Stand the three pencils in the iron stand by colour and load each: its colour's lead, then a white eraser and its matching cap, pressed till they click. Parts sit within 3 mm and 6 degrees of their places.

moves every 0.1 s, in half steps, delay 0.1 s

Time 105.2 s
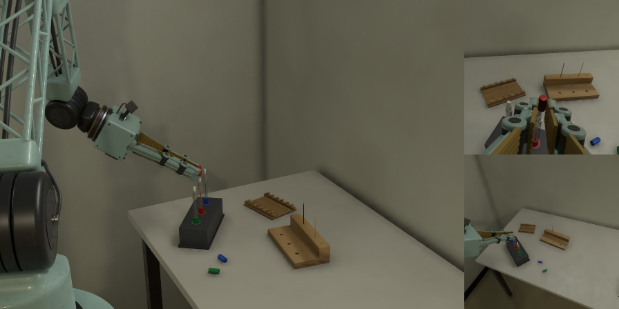C522 R467681662585552501502500400012e400530611

R501502502
hold
hold
hold
R500502503
R500504503
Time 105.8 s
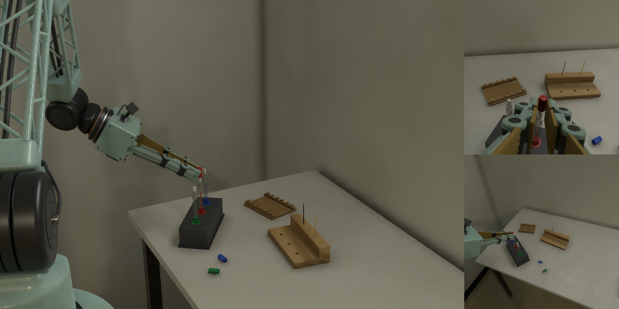C522 R467682662585553502502500400012e400530611

R498510501
R500514500
R500516500
R500512500
R500510500
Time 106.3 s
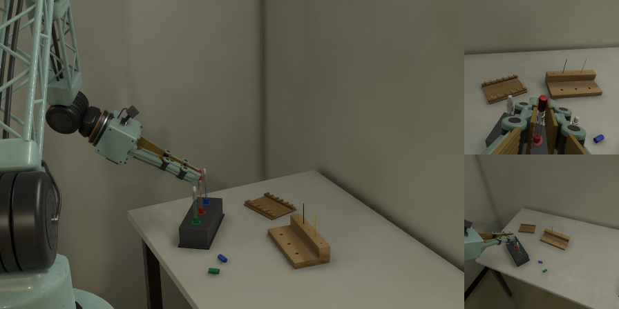C522 R467685663585553502502500400012e400532612

R500508500
hold
hold
hold
hold
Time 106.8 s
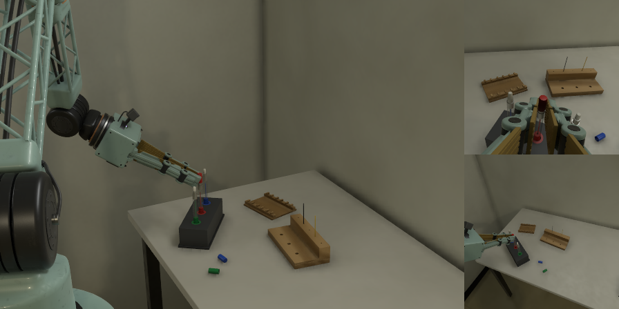C522 R467686663585553502503500400012e400534613

R502508499
R500514500
R500516500
R499512498
R500512500
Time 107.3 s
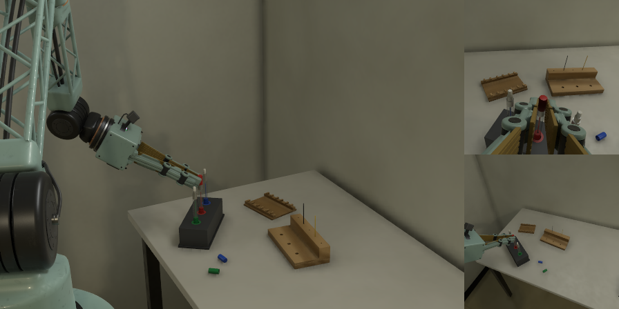C522 R467688663585552502502500400012e400535614

R500508500
R500498500
R502488499
R503486500
R500490500
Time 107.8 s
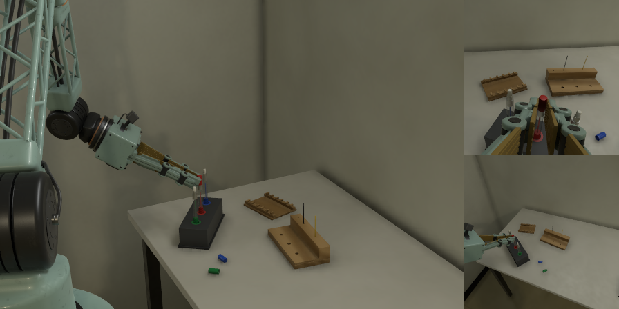C522 R467687663585552502503500400012e400534614

hold
hold
R500508500
R500514500500500500514
hold
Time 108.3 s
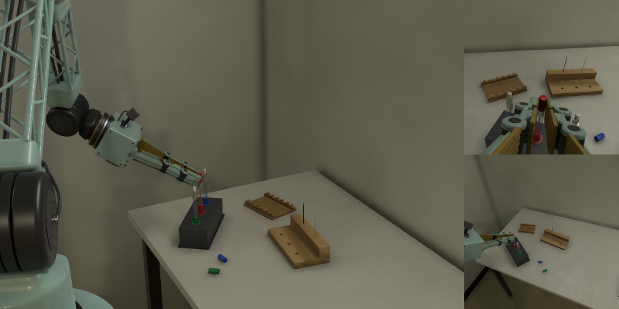C522 R467686663585553502502500400012e400534613

R500504500
hold
hold
hold
hold
hold
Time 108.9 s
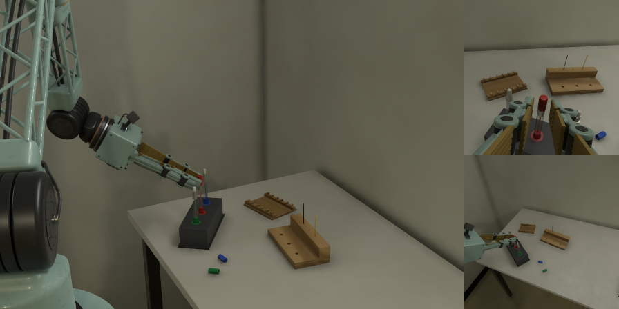C522 R467688663585553502503500400026e400535614

R490482501
R483462496
R486438475501506507500
R500432452500512516500
R515450423500516518500
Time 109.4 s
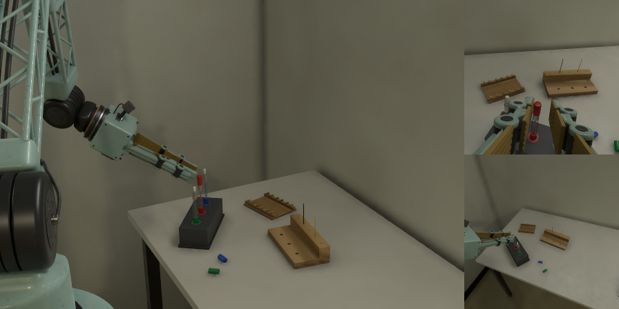C522 R465679660583555501500501400026e399528610

R525482401500514518500
R531514393500514516500
R531528393501514513500
R529546400499514511500
R530556404498512513500
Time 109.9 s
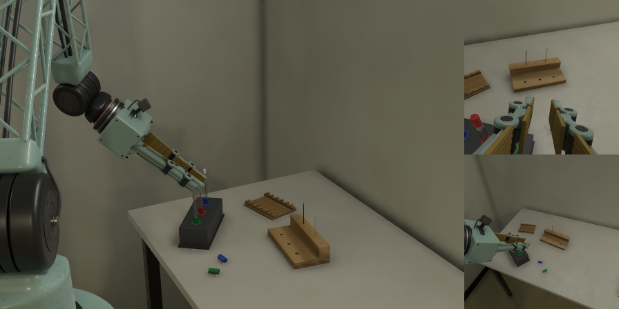C522 R471678635575566494490502401026e408512598

R530566410498512513500
R528576420498512513500
R521588433499512514500
R518592447499512514500
R511584467499510511500
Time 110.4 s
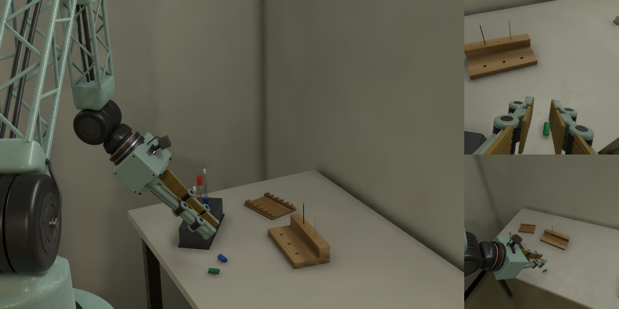C522 R478698614567573488481501402026e419518603

R505570485499508508500
R502550493
R500532497
R500514500
hold
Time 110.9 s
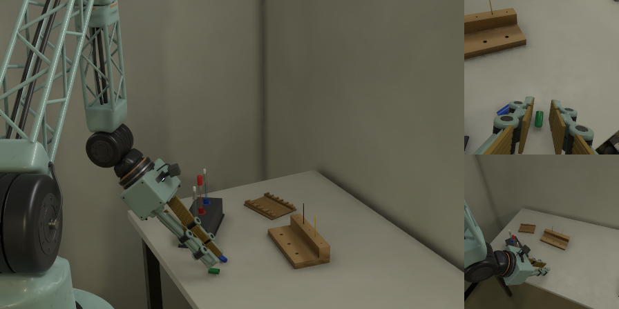C522 R479712611563576484476500403026e425530611

hold
R498500501
hold
hold
R500512500501500502500
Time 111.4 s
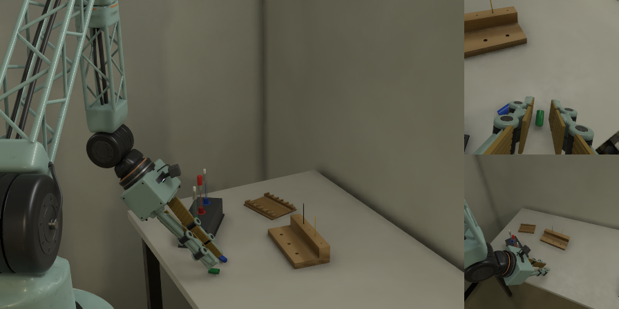C522 R479712611563576485477500403026e425530611

R500524500
R500528500
R498522501
R500514500
hold
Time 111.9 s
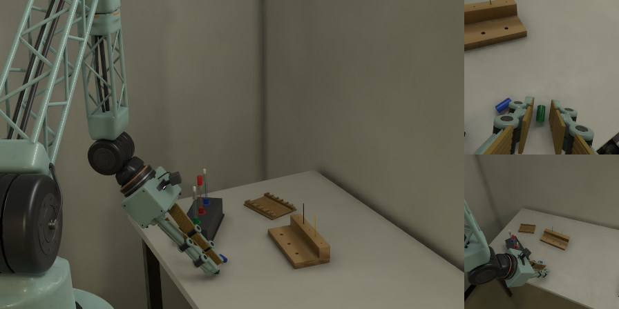C522 R479717611563576485476500403026e426535614

R500500500
R500500500500500500474
hold
R500500500
hold
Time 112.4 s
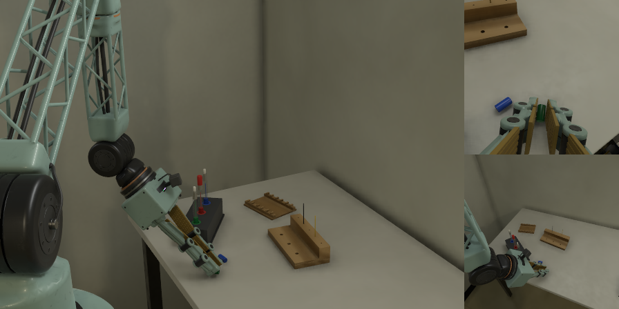C522 R479718611563576485476500403013e426535614

hold
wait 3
R500488500
R500478500501500502500
R498474504508504512500
R501478510516508521500
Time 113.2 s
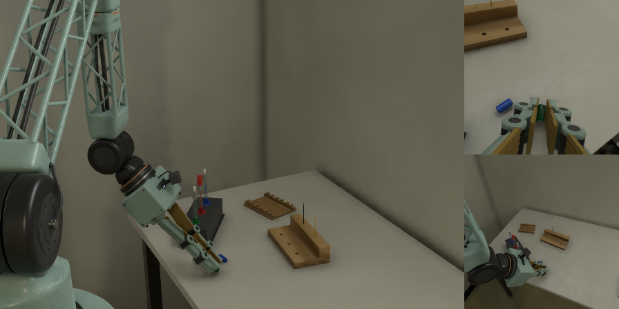C522 R479715611563577485477500403012e426533613

R502476514519512528500
R499474517523512533500
R499468520525512531500
R499466523525512531500
R497462527525512531500
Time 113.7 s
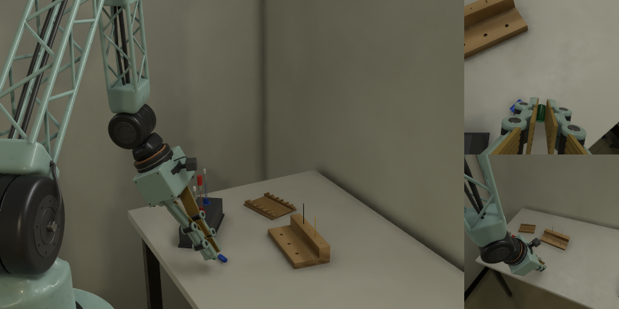C522 R479709615544590495467511406012e438517600

R498460528525512534500
R495456531525512534500
R495456534525510534500
R495454537526510533500
R496452538526508533500
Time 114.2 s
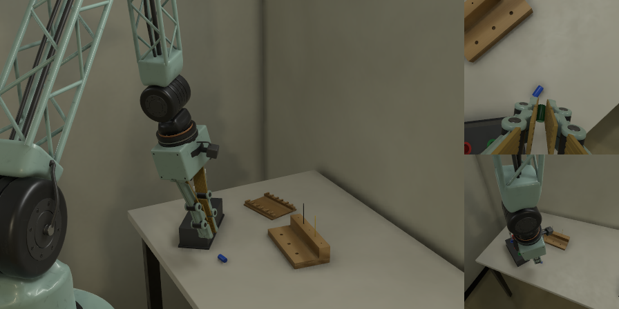C522 R478699622519598511453519414012e451503583

R495452539526508536500
R494450542526506536500
R495454539524506537500
R495456539523506536500
R496460538523504536500
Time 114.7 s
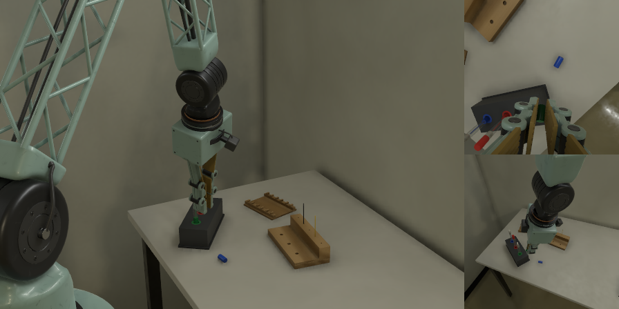C522 R476687632493595531441521422012e463496570

R496464538523502538500
R496470535521502540500
R496476532520502541500
R498484528517500541500
R500494524514500541500
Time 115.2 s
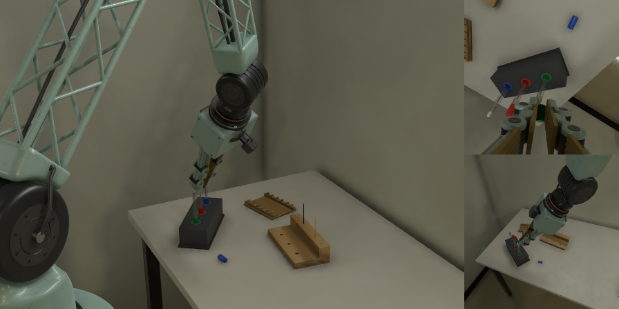C522 R474678641467582546433514427012e477499566

R500502518513498539500
R501510513512498535500
R502518506507500523500
R501524502
R500518500
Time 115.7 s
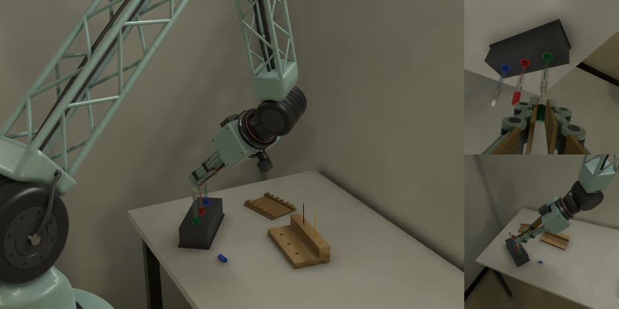C522 R475679645445565552432500427012e494513569

hold
hold
hold
R498502501
R497504503
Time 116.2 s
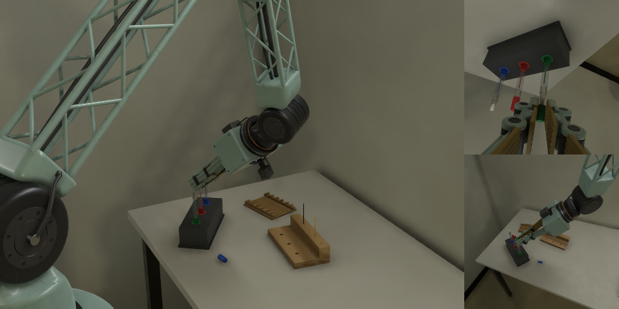C522 R475681645445565552431500427012e495515570

R497510503
R500514500
R502514499
R500512500
R500510500
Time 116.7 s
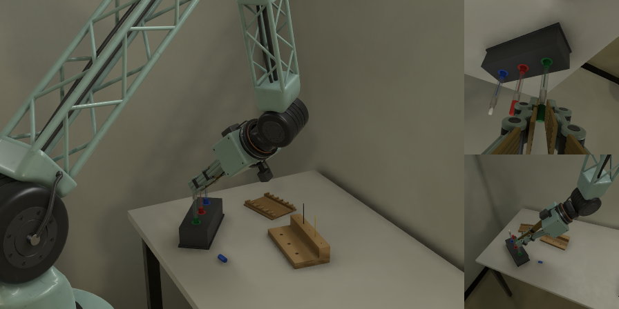C522 R474683646444565552431500427012e496517572

R500508500
R500504500
hold
hold
hold
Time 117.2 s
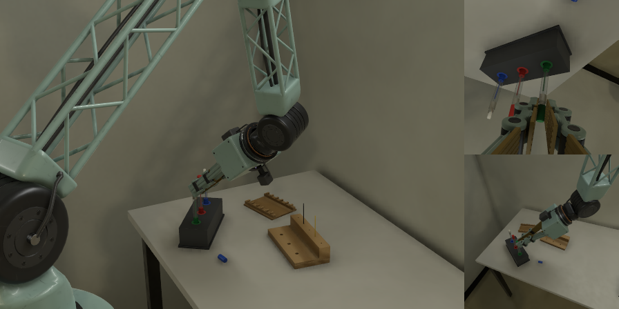C522 R474685646445565552431500427012e497519573

R500506500
R502514499
R502516499
R502512499
hold
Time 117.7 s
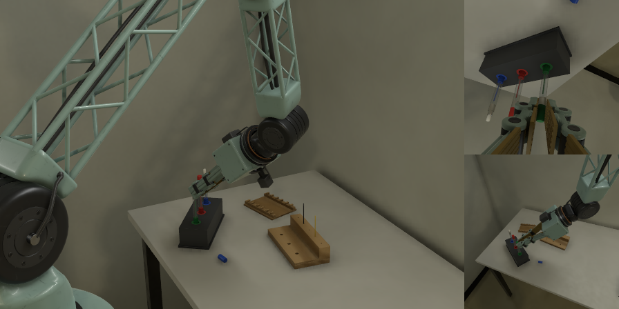C522 R474687646444564553431500427012e498520573

hold
R498500501
R497492500
R496490501
hold
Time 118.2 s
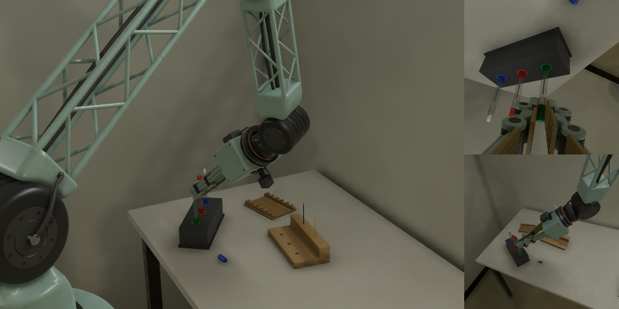C522 R474686645444564553431500427012e497520573

hold
hold
R502504499
R502508499500500500514
hold
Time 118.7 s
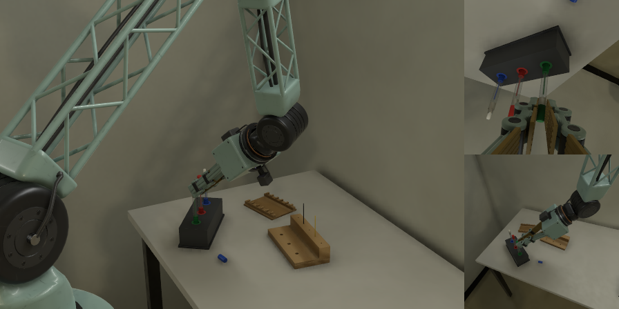C522 R474686645445565552431500427012e497519573

R500502500
hold
hold
hold
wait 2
R506482495
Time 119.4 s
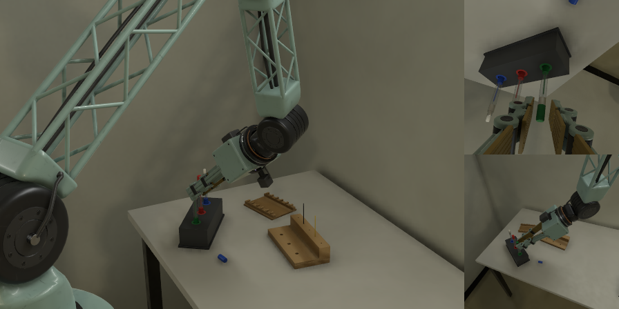C522 R474687645445565552431500427026e497520573

R515470484
R527480463493506492500
R533514450485514486500
R534548441481516485500
R534576438481516485500
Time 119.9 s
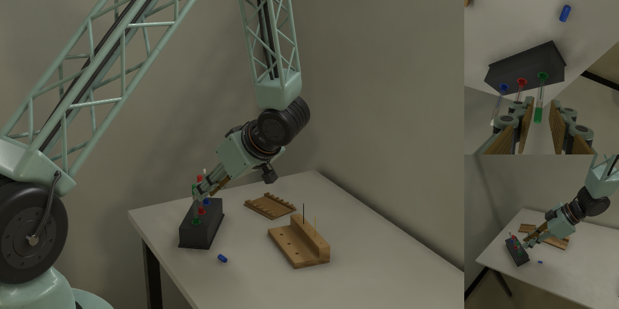C522 R480685638452571552427500432026e496513567

R532594443481516485500
R526596448481514485500
R520582459481514485500
R513566470482512486500
R505546482486508491500
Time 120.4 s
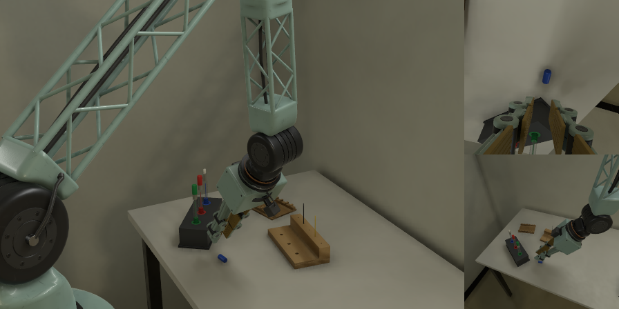C522 R487706625466582547419500442026e501520570

R502534493
R500518500
hold
hold
R500512500
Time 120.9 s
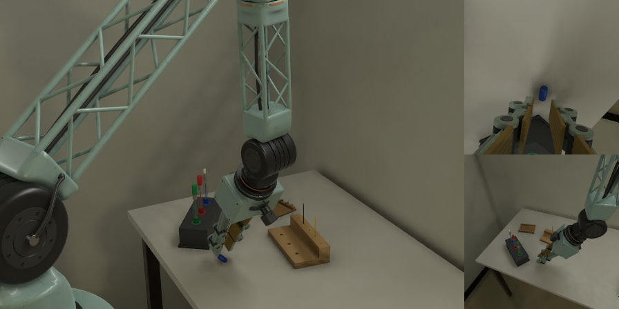C522 R487712623470585544417500444026e501524574

R498522501
R498528501
R500522500
R503512500
R501506502
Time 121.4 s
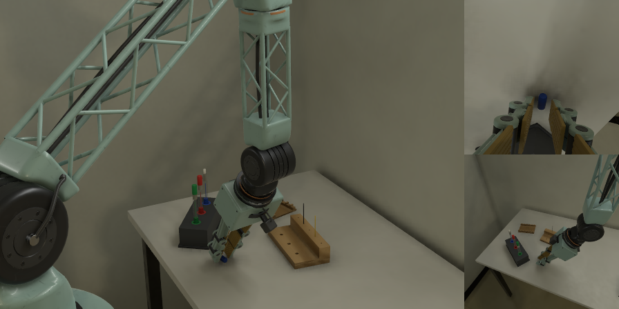C522 R487717624470585544417499444026e503528576

hold
R500502500500500497474
hold
R499498498500500500500
hold
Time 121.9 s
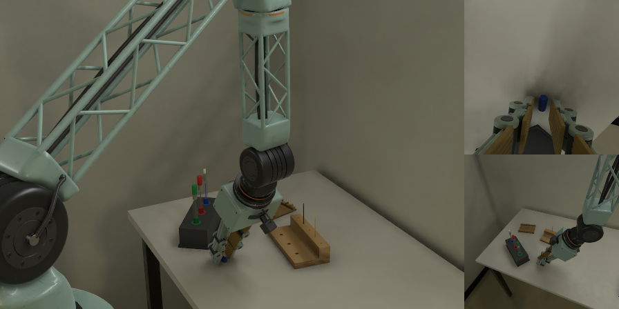C522 R487718624471585544417501444021e503528576

R500500500
hold
hold
hold
R500488500
R500476500500500497500
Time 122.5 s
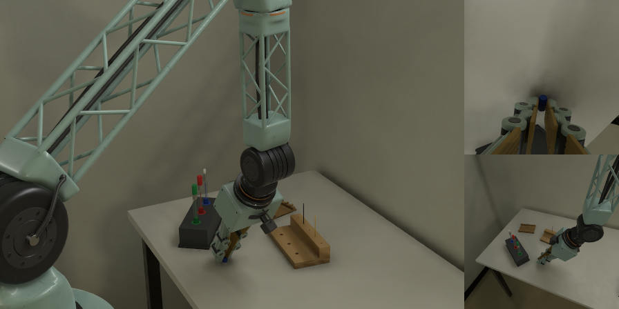C522 R487717624470585544417500444012e503528576

R498462501495496488500
R494458505492490478500
R492452509488486471500
R493450514487484467500
R492448518487484467500
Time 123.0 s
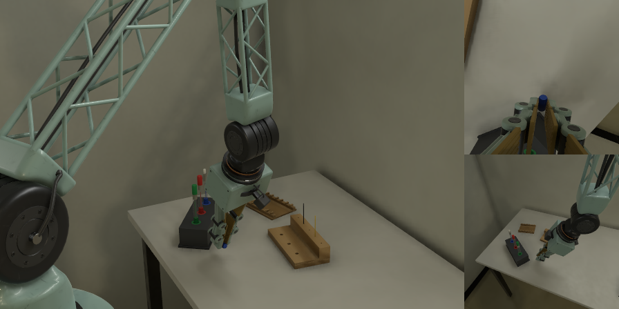C522 R486707625481591538422510438012e491516575

R490448522488484465500
R490448528488484465500
R488448532487484467500
R486450536487484467500
R487450540488484465500
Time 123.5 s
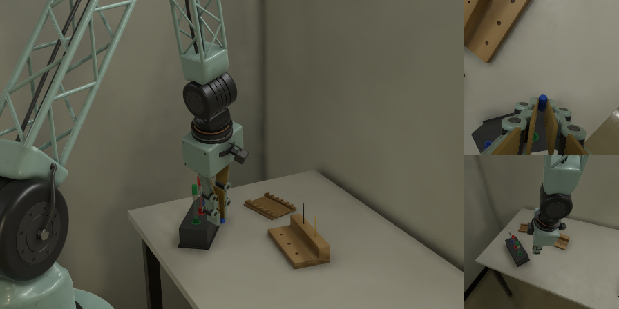C522 R484694631503596527437523426012e467502575

R487450546488486465500
R484452546487486464500
R488446559488486462500
R484456554487490464500
R483458557485490465500
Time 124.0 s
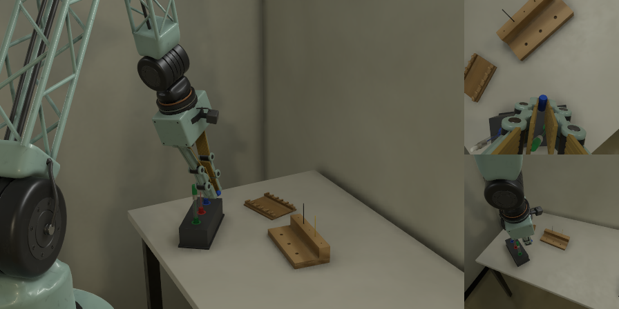C522 R480682642528594518456530415012e444496578

R482462561485492465500
R483466563484494464500
R482468564483496462500
R483476565481498463500
R483482565480502465500
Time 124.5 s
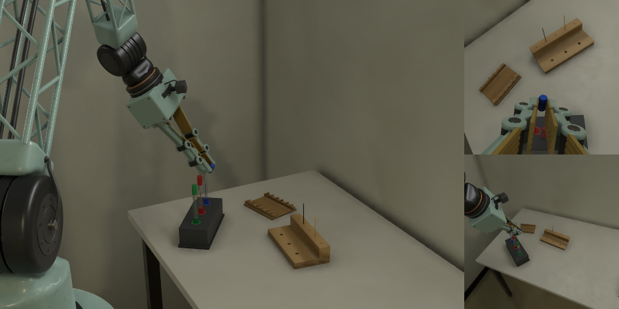C522 R476673657553584507469527409012e426501587

R484490564478504466500
R485498561477508467500
R486506554476512470500
R490514549475514474500
R493522541475516477500
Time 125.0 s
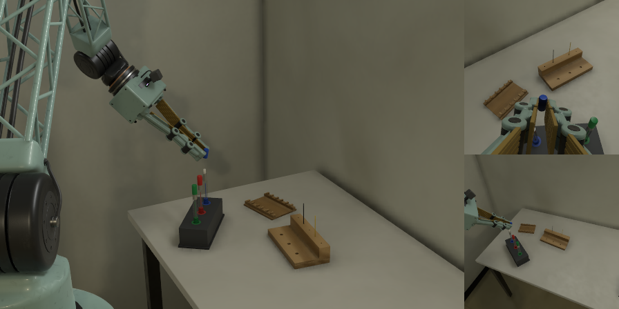C522 R472671672571568485467514407012e413521605

R494530532474518480500
R496536522477518483500
R499540514481516487500
R502536506488510492500
R503530500
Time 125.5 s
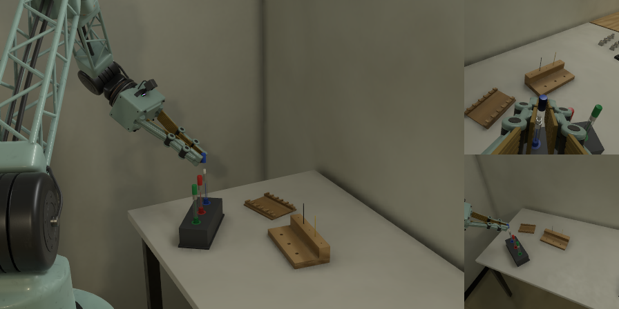C522 R470679679574554460453500412012e409552623

R502518499
hold
hold
hold
R501504502
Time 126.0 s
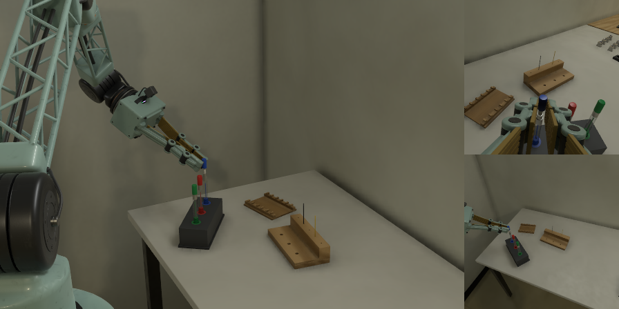C522 R470682679575553460453500412012e409558626

R501506502
R501512502
R500514500
R500516500
R500512500
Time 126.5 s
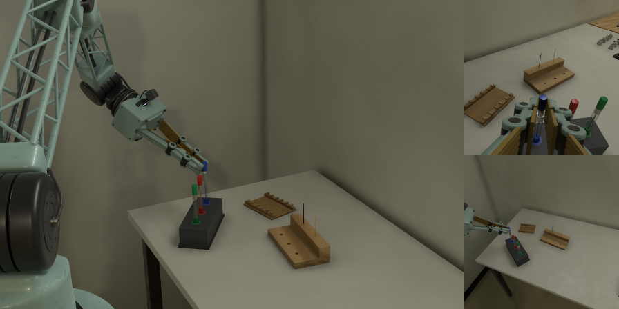C522 R471684679575553460452500412012e410559626

R500510500
R500508500
hold
hold
hold
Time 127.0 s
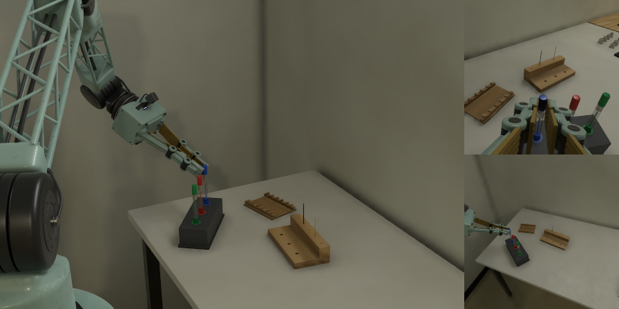C522 R471686679575553460453500412012e409561627

R500506500
R500514500
R500516500
R500514500
hold
R502510499
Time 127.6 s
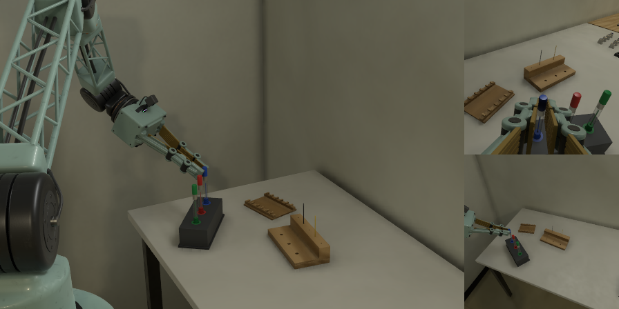C522 R471688679575552459453500412012e409563628

R502498499
R502488499
R502486499
hold
hold
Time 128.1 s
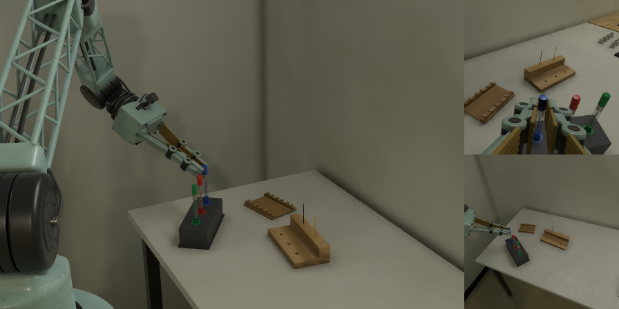C522 R471686679575553460453500412012e409560627

hold
R500506500
R500512500500500500514
R500510500
R500504500
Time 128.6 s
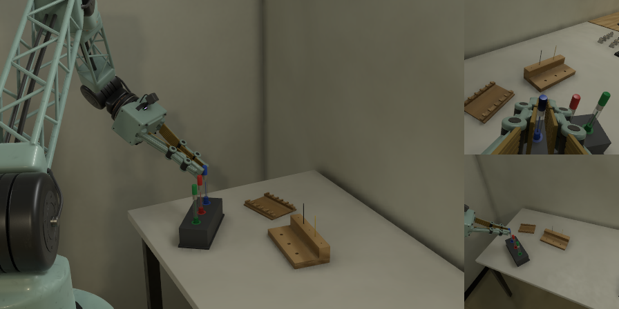C522 R471687679575553460452500412012e410561627

hold
hold
hold
hold
R488476505
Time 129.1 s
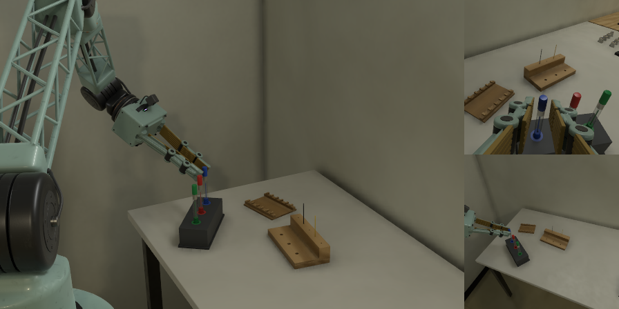C522 R471688679575553460453500412026e409562627

R478450511500500500519
R466422519
R462412520
R459408523
R463418519
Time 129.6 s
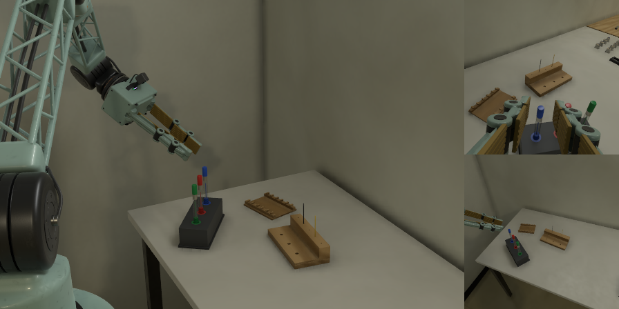C522 R464671683575553460453500412044e406554624

R478450511
R493482504
hold
hold
hold
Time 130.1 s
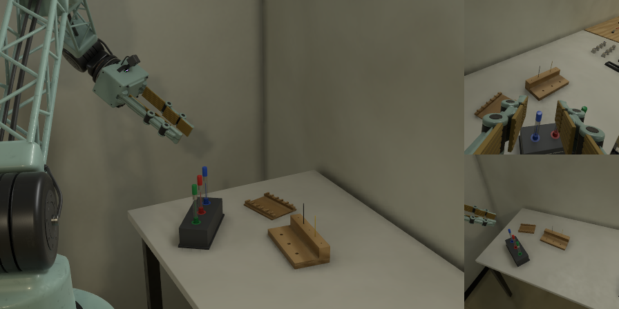C522 R460663685575553460453500412045e403550622

hold
hold
hold
hold
hold
